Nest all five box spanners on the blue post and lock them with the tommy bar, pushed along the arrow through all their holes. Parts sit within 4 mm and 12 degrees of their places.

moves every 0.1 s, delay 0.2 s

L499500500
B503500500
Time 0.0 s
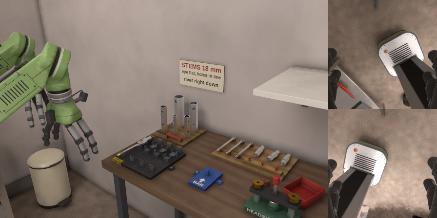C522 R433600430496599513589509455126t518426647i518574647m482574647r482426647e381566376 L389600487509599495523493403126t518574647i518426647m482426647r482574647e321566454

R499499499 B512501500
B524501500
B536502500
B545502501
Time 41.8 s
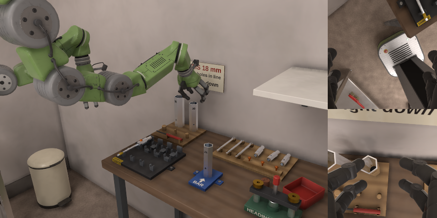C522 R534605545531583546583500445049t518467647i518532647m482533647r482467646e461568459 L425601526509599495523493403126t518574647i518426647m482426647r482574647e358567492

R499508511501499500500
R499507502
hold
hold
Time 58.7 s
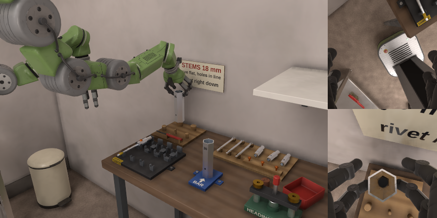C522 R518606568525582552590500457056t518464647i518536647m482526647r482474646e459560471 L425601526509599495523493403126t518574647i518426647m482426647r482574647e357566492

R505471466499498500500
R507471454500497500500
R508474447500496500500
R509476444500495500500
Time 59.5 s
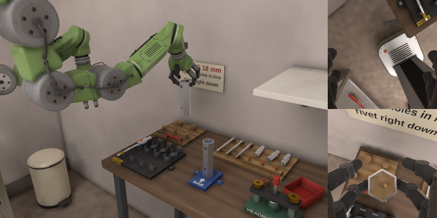C522 R523586536521582553593499464056t518464647i518536647m482526647r482474646e458561454 L425601526509599495523493403126t518574647i518426647m482426647r482574647e357566492

R509484442499496500500
R509484442500496500500
R509485441500495500500
R509486440499495501500
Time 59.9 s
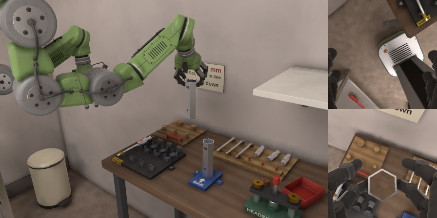C522 R528579513518582554595500470056t518464647i518536647m482526647r482474646e458561442 L425601526509599495523493403126t518574647i518426647m482426647r482574647e357566492

R509487441499495501500
R509488442499495501500
R509489444499496500500
R508491447500496500500
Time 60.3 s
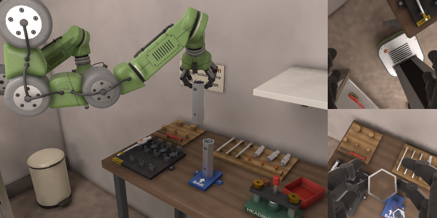C522 R532574489513582556597500477056t518464647i518536647m482526647r482474646e458558433 L425601526509599495523493403126t518574647i518426647m482426647r482574647e357566492

R506494454
R505496463
R502501476
R500503487499499500500
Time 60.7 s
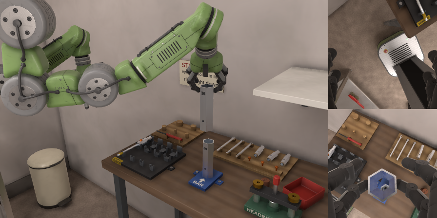C522 R536571469511582557598500481056t518464647i518536647m482526647r482474646e460554425 L425601526509599495523493403126t518574647i518426647m482426647r482574647e357566492

R499504495
R499500499499500500500
hold
hold
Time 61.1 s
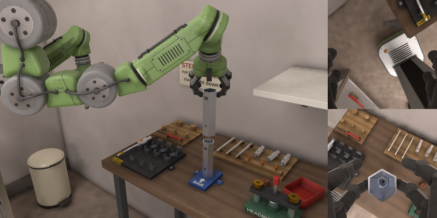C522 R537573464510582556598500482056t518464647i518536647m482526647r482474646e461554423 L425601526509599495523493403126t518574647i518426647m482426647r482574647e358566492

hold
R498498499
Re507516501
R497498500
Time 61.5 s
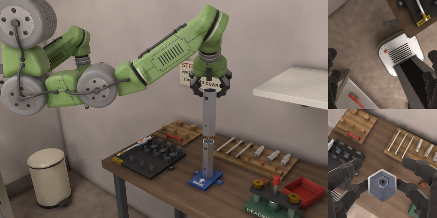C522 R537573464510582556598500482056t518464647i518536647m482526647r482474646e461554423 L425601526509599495523493403126t518574647i518426647m482426647r482574647e357566492

hold
hold
hold
R498503500
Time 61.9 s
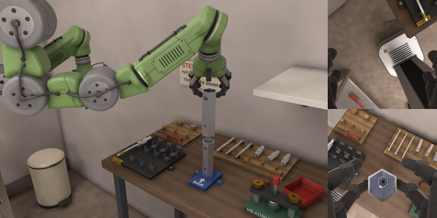C522 R537573464510582556598500482056t518464647i518536647m482526647r482474646e461556423 L425601526509599495523493403126t518574647i518426647m482426647r482574647e357566492

R499509500
R499513500
R499512500
R498509500
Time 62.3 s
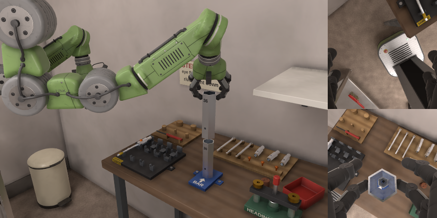C522 R537576464510582556598500482056t518464647i518536647m482526647r482474646e461557423 L425601526509599495523493403126t518574647i518426647m482426647r482574647e357566492

R498507500
R498505500
R498504500
hold
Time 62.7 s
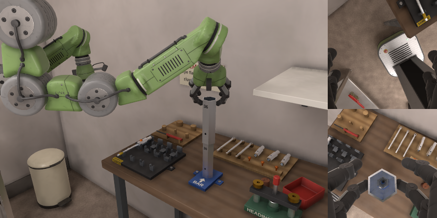C522 R537580464511582556598500482056t518464647i518536647m482526647r482474646e460560423 L425601526509599495523493403126t518574647i518426647m482426647r482574647e357566492

hold
hold
hold
hold
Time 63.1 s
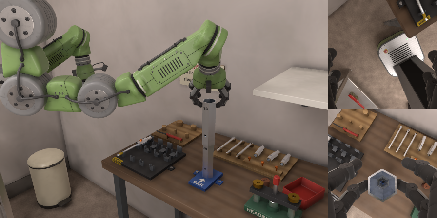C522 R537582464510582556598500482056t518464647i518536647m482526647r482474646e460561423 L425601526509599495523493403126t518574647i518426647m482426647r482574647e358566492

hold
R498509499
R498522499
R498534500
R498539500
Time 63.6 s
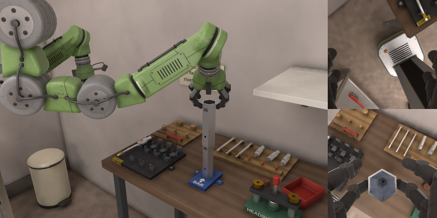C522 R537584464510582556598500482056t518464647i518536647m482526647r482474646e459561423 L425601526509599495523493403126t518574647i518426647m482426647r482574647e357566492

R498543500
R498542499
R498537499
R498530499
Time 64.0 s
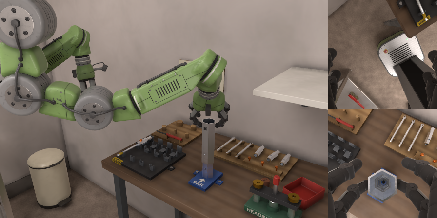C522 R537601464510582556598500482056t518464647i518536647m482526647r482474646e456569423 L425601526509599495523493403126t518574647i518426647m482426647r482574647e358566492

R498520499
R499511500
R499503500
hold
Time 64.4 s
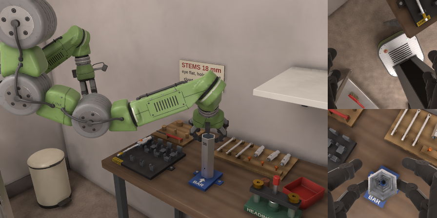C522 R536613464510582556598500482056t518464647i518536647m482526647r482474646e454574422 L425601526509599495523493403126t518574647i518426647m482426647r482574647e357566492

R498499499
hold
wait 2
Rt500487500i500513500m500513501r500487501
Rm500515502r500485502
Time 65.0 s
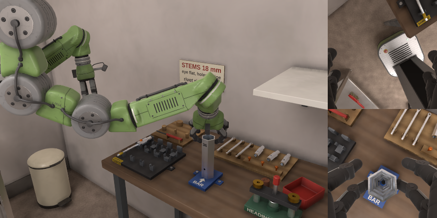C522 R537614464510582556598500482056t518464647i518536647m482526647r482474646e454575422 L425601526509599495523493403126t518574647i518426647m482426647r482574647e358566492

Rm500515502r500485502
R499500500m500514500r500486500
Rm500511499r500489499
Ri500501500m500508498r500492498
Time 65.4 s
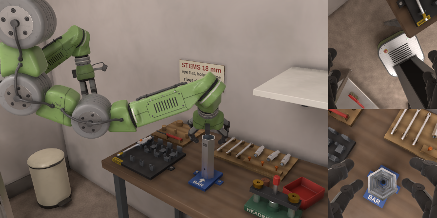C522 R536614464510582556598500482080t518452647i518548647m482540649r482459648e454575422 L425601526509599495523493403126t518574647i518426647m482426647r482574647e358566492

Rr500497499
Rm500501499
hold
hold
R498488500t500506500i500495500m500495500r500505500
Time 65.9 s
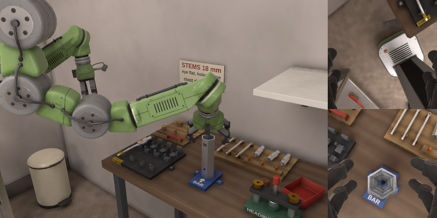C522 R537614464510582556598500482081t518451647i518549647m482549647r482451647e454575422 L425601526509599495523493403126t518574647i518426647m482426647r482574647e358566492

R498475501500498499500t500512500i500489500m500489500r500511500
R497462505497489493500i500488500m500488500r500512500
R496457509494478487500t500509500i500488500m500488500r500512500
R493463516491469481500t500510500i500488500m500488500r500512500
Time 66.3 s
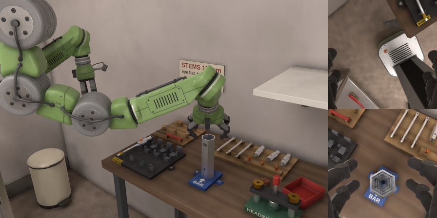C522 R536608464510582556599499484066t518460647i518542647m482542647r482458647e454573423 L425601526509599495523493403126t518574647i518426647m482426647r482574647e358566492

R491474522490463479500t500511500i500488500m500488500r500512500
R488486526489460479500t500512500i500488500m500488500r500512500
R488493528489459480500t500509500m500491500r500509500
R487500529489459481500t500508498i500489497m500489497r500511497
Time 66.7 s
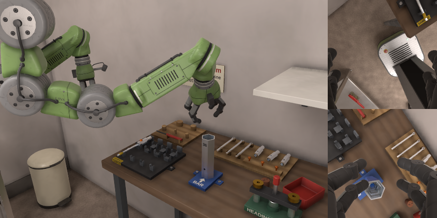C522 R534595471509586549592473530040t518472647i518528647m482528647r482472647e457569426 L425601526509599495523493403126t518574647i518426647m482426647r482574647e358566492

R487504529490459481500t500502500i500498500m500498500r500502500
R487508529490458482500t500502499i500496499m500497499r500504499
R487510528490457484500t500511497i500485495m500485495r500516495
R488510527491457485500t500501501i500499501m500499501r500501501
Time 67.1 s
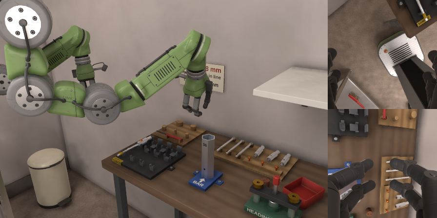C522 R528596483508591541549461578023t518480646i518519646m482519646r482481646e458570432 L425601526509599495523493403126t518574647i518426647m482426647r482574647e358566492

R488512527491457485500t500503500i500495499m500495499r500505499
R488513526491457486500t500496502i500507503m500507503r500493503
R488514526491456487500
R489515525491456489500
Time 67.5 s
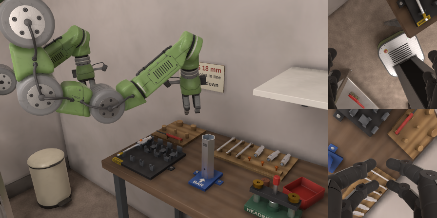C522 R524601494506595532486469594012t518485646i518513645m482513645r482487645e459572438 L425601526509599495523493403126t518574647i518426647m482426647r482574647e357566492

R489516525492456489500
R489517524492455490500t500499500
R489517524492455491500
R489517523492455492500
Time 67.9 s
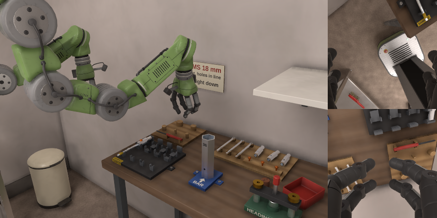C522 R519607504504597523429487569019t518483647i518518647m482518647r482483647e459574446 L425601526509599495523493403126t518574647i518426647m482426647r482574647e357566492

R489518523492454493500
R490519523493454495500
R490519523493454496500
R490519521494455496500
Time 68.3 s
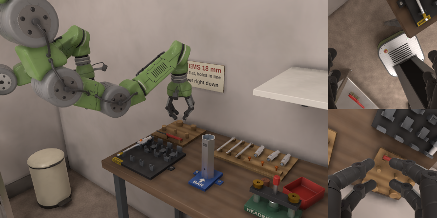C522 R515615514502599513401501512020t518482647i518518647m482518647r482483647e460575453 L425601526509599495523493403126t518574647i518426647m482426647r482574647e357566492

R490521521494454497500
R490524522494456499500
R490527522495460499500
R492527517497473499500
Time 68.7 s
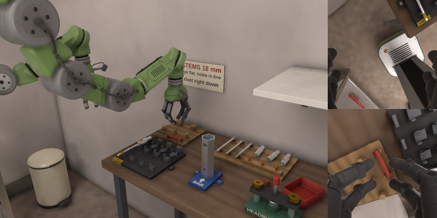C522 R511624523500600504414502450020t518482647i518518647m482518647r482483647e461574461 L425601526509599495523493403126t518574647i518426647m482426647r482574647e357566492

R495523509499487500500
R498513503500496500500
hold
hold
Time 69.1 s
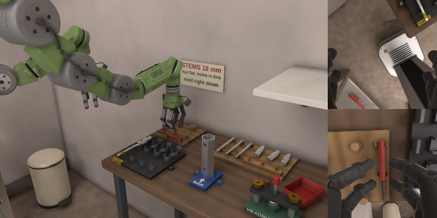C522 R509635529499600499435499424020t518482647i518518647m482518647r482483647e461571468 L425601526509599495523493403126t518574647i518426647m482426647r482574647e357566492

hold
R499499499
hold
hold
R500499500
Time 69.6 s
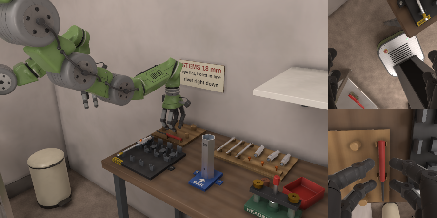C522 R508635529500600499435500424020t518482647i518518647m482518647r482483647e461571468 L425601526509599495523493403126t518574647i518426647m482426647r482574647e357566492

hold
R500499499
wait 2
R500508498
R500517497
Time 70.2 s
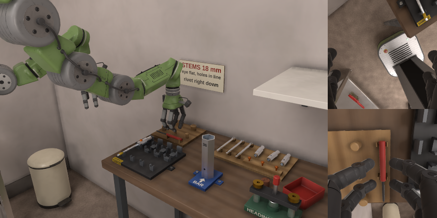C522 R509635529500600500435500424020t518482647i518518647m482518647r482483647e461571468 L425601526509599495523493403126t518574647i518426647m482426647r482574647e357566492

R500522497
R500520498
R500516499
R499512499
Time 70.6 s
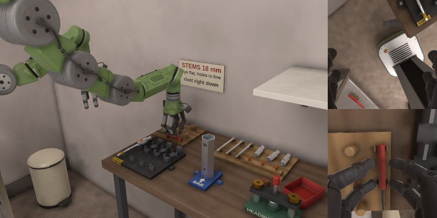C522 R509642529500600499435499424020t518482647i518518647m482518647r482483647e462571468 L425601526509599495523493403126t518574647i518426647m482426647r482574647e357566492

hold
R499501499
hold
hold
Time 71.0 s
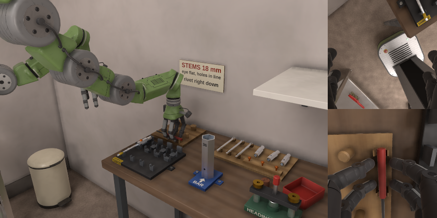C522 R509646528500600499435500424020t518482647i518518647m482518647r482483647e462571468 L425601526509599495523493403126t518574647i518426647m482426647r482574647e357566492

Rt500503500i500497500m500497500r500503500
Rt500505500i500495500m500495500r500505500
Rt500505500i500495500m500495500r500505500
Rt500505500i500495500m500495500r500506500
Rt500505500i500495500m500495500r500506500
Rt500499500i500499500m500495500r500501500
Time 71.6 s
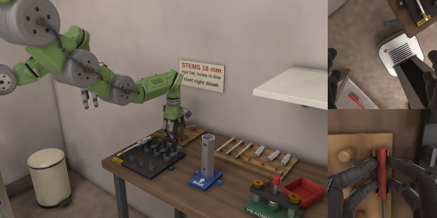C522 R509646528500600500435500424012t518486647i518514647m482514647r482486647e462571468 L425601526509599495523493403126t518574647i518426647m482426647r482574647e357566492

Rt500505497i500492496m500492496r500509496
Rt500511495i500484492m500484492r500517492
Rt500516493i500478489m500479489r500523488
Ri500480490m500480490
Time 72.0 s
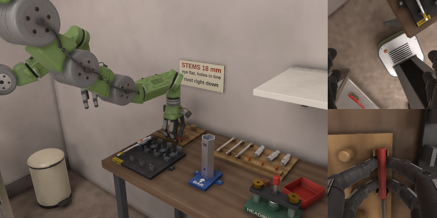C522 R509646528500600500435500424009t518487647i518512647m482512647r482487647e462571468 L425601526509599495523493403126t518574647i518426647m482426647r482574647e357566492

hold
hold
R499493499
R499486499
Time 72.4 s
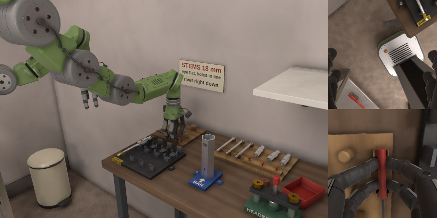C522 R509647528500600499435500424006t518489646i518511646m482511646r482489646e462571468 L425601526509599495523493403126t518574647i518426647m482426647r482574647e357566492

R499475499
R499468497500501500500e499502498
R499460490500506500500e498505492
R499458481500511500500e497507488
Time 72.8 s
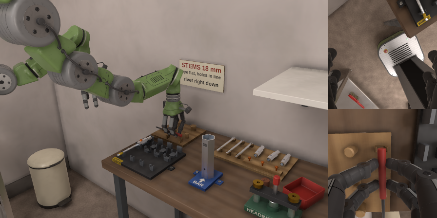C522 R509640528500600500435500424006t518489646i518511646m482511646r482489646e461572468 L425601526509599495523493403126t518574647i518426647m482426647r482574647e357566492

R499464471500516500500e496509485
R498474464499519501500
R498484460499520501500
R498489458499520501500
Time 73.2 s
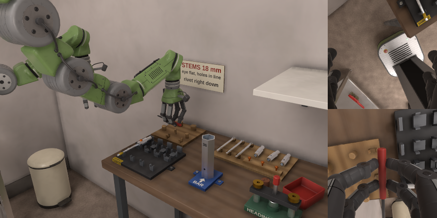C522 R509625520501600500423501436006t518489646i518511646m482511646r482489646e460575463 L425601526509599495523492403126t518574647i518426647m482426647r482574647e357566492

R498495457499520501500
R498498457500521501500
R498501456500521500500
R498502456499520500500
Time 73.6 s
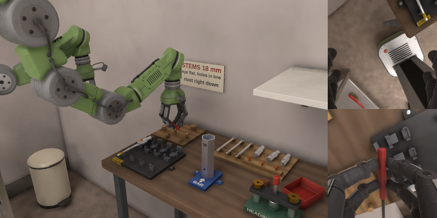C522 R508621503500600500408500460006t518489646i518511646m482511646r482489646e456580452 L425601526509599495523493403126t518574647i518426647m482426647r482574647e357566492

R498504457499520501500
R498506458499520501500
R498508458499520500500
R498508458499519500500
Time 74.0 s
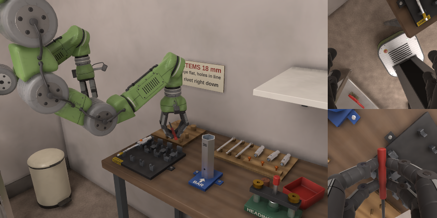C522 R508622486500600500401500488006t518489646i518511646m482511646r482489646e451583442 L425601526509599495523493403126t518574647i518426647m482426647r482574647e357566492

R499509458500519500500
R499510459500520500500
R499511459500520500500
R499511459499520500500
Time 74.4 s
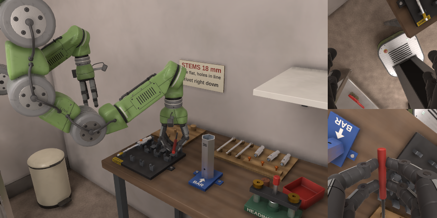C522 R508626468500600500401500516006t518489646i518511646m482511646r482489646e445586433 L425601526509599495523493403126t518574647i518426647m482426647r482574647e358566492

R499512459499520500500
R500513460499520500500
R501515459500519500500
R502516460500518500500
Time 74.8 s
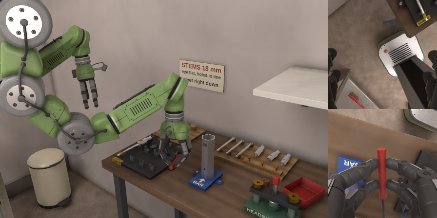C522 R508631452500600500410500544006t518489646i518511646m482511646r482489646e440589426 L425601526509599495523493403126t518574647i518426647m482426647r482574647e358566492

R503517463499514500500
R505515470499509499500
R507511484499504499500
R507507497
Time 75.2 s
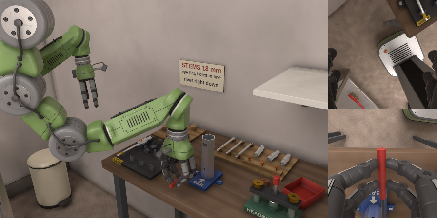C522 R510638436499600500422499563006t518489646i518511646m482511646r482489646e436591422 L425601526509599495523493403126t518574647i518426647m482426647r482574647e358566492

R505503503
R501500502500500500500
hold
hold
